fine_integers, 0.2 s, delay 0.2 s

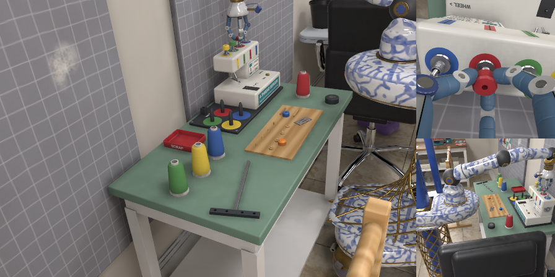R 699 -15 1000, 0 0 -100, 37 93 0, 20, tips 0 -18 145, 15 9 146, -14 11 146. Base. Camera -97 1457 1470, 49 -71 -50, -85 -52 -10
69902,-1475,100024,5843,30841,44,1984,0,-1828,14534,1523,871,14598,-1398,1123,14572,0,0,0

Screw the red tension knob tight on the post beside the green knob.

69932,-1558,100087,19228,24815,128,492,0,244,13382,-1256,-757,12552,1092,-721,12647,3,8,-6
